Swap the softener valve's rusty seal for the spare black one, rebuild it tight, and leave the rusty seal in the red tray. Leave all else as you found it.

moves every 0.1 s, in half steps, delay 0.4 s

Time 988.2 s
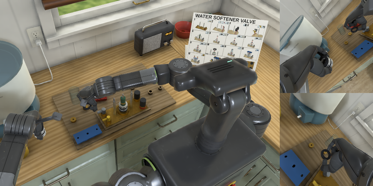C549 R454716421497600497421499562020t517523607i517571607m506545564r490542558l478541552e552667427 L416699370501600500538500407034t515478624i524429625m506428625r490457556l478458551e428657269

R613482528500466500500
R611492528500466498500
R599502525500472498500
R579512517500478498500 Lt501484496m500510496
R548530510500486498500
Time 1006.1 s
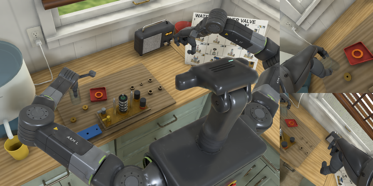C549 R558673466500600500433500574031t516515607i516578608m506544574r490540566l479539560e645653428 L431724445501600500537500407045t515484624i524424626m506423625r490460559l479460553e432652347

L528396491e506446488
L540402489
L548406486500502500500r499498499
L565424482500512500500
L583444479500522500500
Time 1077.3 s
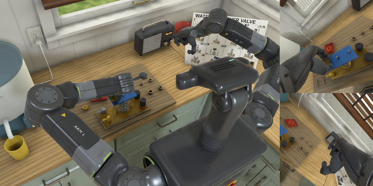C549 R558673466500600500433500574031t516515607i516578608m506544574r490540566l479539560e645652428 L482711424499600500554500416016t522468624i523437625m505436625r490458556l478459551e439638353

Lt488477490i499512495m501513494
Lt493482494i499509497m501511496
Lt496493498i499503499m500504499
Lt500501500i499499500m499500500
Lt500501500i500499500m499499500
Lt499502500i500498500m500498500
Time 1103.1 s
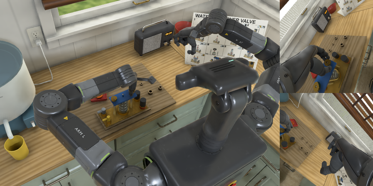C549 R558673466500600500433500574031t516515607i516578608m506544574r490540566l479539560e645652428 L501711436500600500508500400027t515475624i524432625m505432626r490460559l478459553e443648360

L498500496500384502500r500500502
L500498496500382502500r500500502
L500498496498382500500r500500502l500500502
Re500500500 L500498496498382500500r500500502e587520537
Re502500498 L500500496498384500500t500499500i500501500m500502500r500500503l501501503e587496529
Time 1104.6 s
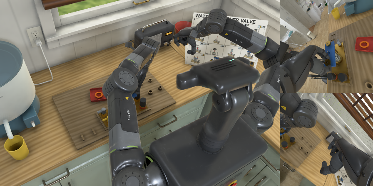C549 R558673466500600500433500574031t516515607i516578608m506544574r490540566l479539560e645652428 L501711436500600500557500582022t515471624i524434626m506434625r490460566l479461560e491649385

L498498496500606500500r500500497e432508488
L500496496500616500500t501481494i498510498m500510497l500500498e421510481
L500498496500614500500t501479493i499511497m500511496r500500497l500500498e423508477
L500498498500614500500t501477492i499512496m500512495l500500498
L500498498500616500500r500499497l500499498
L500498496500616500500i498511496l500499498e414482453
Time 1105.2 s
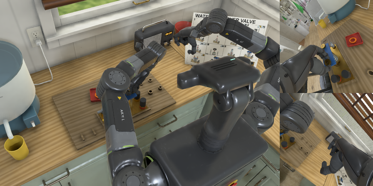C549 R558673466499600500433500574031t516515607i516578608m506544574r490540566l479539560e645652428 L501711436500600500592500538019t516470624i523436626m505436626r490460561l479460555e478650383

L498498496500616498500
L498498496500614498500r499499499l500499498
L498498496500616500500
L498498496500614500500t501479493i499509497m500510496
L498498498500604498500t500490498i499504499m500505499l500500501
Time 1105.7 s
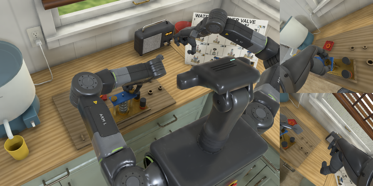C549 R558673466500600500433500574031t516515607i516578608m506544574r490540566l479539560e645652428 L501711436500600500573500432019t515471624i524437625m505437625r491459557l479459552e457647372

L500498498498592498500t500501500i499500500m500499500r501501500e469482463
L500498498498578498500t500501500i500499500e485472476
L498498498500526498500t500502500i500499500m500498500e496488492
L498498498500464498500t500502500i500498500m500498500
L500498496500426500500t499503500i500496500m500496500
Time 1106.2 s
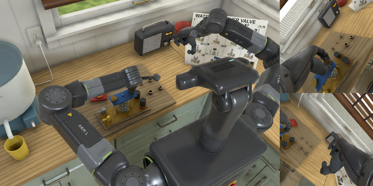C549 R557673466500600500433500574031t516515607i516578608m506544574r490540566l479539560e645652428 L501711436499600499486499401021t515471624i523436625m505436626r490459557l478458552e441646358

L500498498502404500500t499504500i500494500m500495500r500501502l500500501
L500498498502390500500i500496500r499500505l501502505
L500498500500384502500i500498500m501498500r499500505l500501503
L500498500500384502500m501499499r500500503l500501502
L500498498500384502500r500500502l501502503
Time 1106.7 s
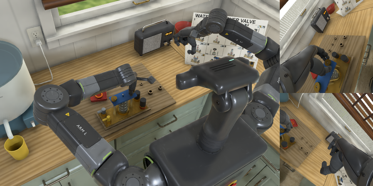C549 R558673466500600500433500574031t516515607i516578608m506544574r490540566l479539560e645652428 L501711436500600499504499400027t515475624i523432625m505432626r491459557l478458552e445643361

L500498496500382502500t500496500i500503500m500504500r500500504l501501504
L500498496498382502500t500495500i500505500m500505500e582552549
L500500496498382500500t500495500i500505500r500500503
L498502494498384500500t500495500i500506500m500505500e579540535
Re500498498 L500498496498384502500t500495500i500505500m500505500e587500527
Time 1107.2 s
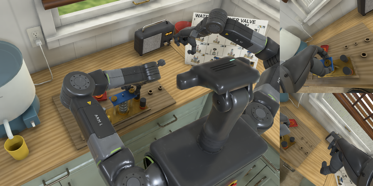C549 R558673466500600500433500574031t516515607i516578608m506544574r490540566l479539560e645652428 L501711436500600501588500452033t515477624i523429625m506429625r490460562l479461557e465644376

Re502500496 L500500496498384502500t501492498i500503499m500504499r500500499e589482521
L500498496500400500500t502483495i499507498m500507497r500500497l500500497e579486515
L500496496502478500500t503477491i498510496m499510495e522486503
L498498496500562498500t503478492i498511496r500500497l501500497e464496493
L498496494500608498500t503477492i498514496m499513495r500500497l501499498e428508486
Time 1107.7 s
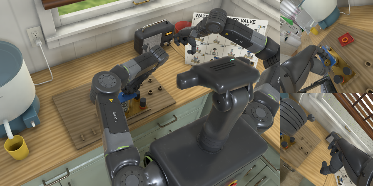C549 R558673466500600500433500574031t516515607i516578608m506544574r490540566l479539560e645652428 L501711436499600499579501561021t514472625i524436626m506435626r490460566l479461559e486650384

L498496496500616500500r500500497l501499498e419512479
L498496498502616500500t501477492m500511496r500500497l500500498e419510475
L500496498500614500500r500500497l500500498
L500496498500616500500
L500496498500616500500i498512496r500499498l500499498
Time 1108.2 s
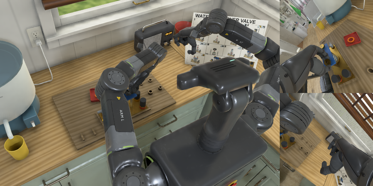C549 R558673466499600500433500574031t516515607i516578608m506544574r490540566l479539560e645652428 L501711436500600499597501523019t516470624i524436625m505437625r490460561l479460555e477650382

L498496498500614498500
L498496498500616498500t501477492i498511496m501510496r499499498l500499498
L498496496500614498500
L498496496500614500500t500483495i499508497m500507497r500499499
L500496498500600498500t500494499i500503499m499503499r500500501l500500501e452496452
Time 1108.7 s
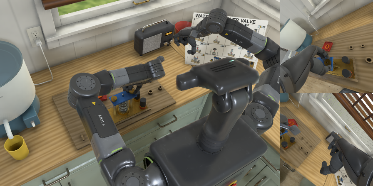C549 R558673466500600500433500574031t516515607i516578608m506544574r490540566l479539560e645652428 L501711436499600500576500435019t516470624i524437625m505437625r491460558l479459553e456646371

L500496498500586498500t500501500i499500500m499500500r501500501e475474467
L500496498500568498500t500501500i500499500m500499500
L500496498500512498500t500502500i500498500m500498500
L498500498500454498500t500502500i500498500m500498500
L500498498500420500500t500505500i500494500m500494500r500501501l500501501
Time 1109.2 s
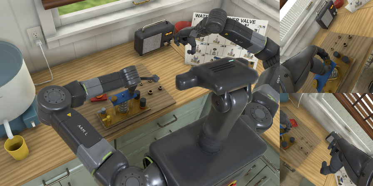C549 R557673466500600500433500574031t516515607i516578608m506544574r490540566l479539560e645652428 L501711436499600499489499401020t516471624i524436625m505436625r490459557l478459552e442644358

L500498498500402500500t499504500r499500503
L500498498502388500500r499501503l501502503
L500498498502382502500m501499500r499500503l501502503
L500498500500382502500r500499504l501501505
L500498498500382502500r500499504l500500504
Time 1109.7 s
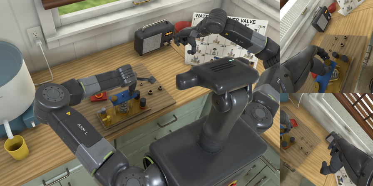C549 R558673466500600500433500574031t516515607i516578608m506544574r490540566l479539560e645652428 L501711436500600499507499400029t516476625i524431625m505431626r491460558l478459553e446641362

L500498498500382502500t500495500i500504500m500505500r500500504l500500504e584536553
L500498496498384502500t500494500i500505500m500506500l500500502e580554547
L500498496498384500500i500505500m500506500
L500498494498382500500t500495500i500505500m500505500e577536531
L500498494500384500500t500498499i499501500m500502499e583504523
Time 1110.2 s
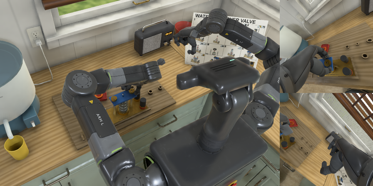C549 R558673466500600500433500574031t516515607i516578608m506544574r490540566l479539560e645652428 L501711436500600501590500456033t515478625i524429625m506429626r490459564l479461558e466644377

L500500494500384502500t501489497i499504499m500507497r500500499l500499498e589488521
L500498498500412502500t503480493i498509497m500509495r500500497l501500497e574484512
L500496498500496500500t504476491i498511496m499511495e514490502
L498496496500574498500t503478492r500500497l501499497e452502492
L496496496500610498500t502481494m499511496r500500497l501500497e423510485
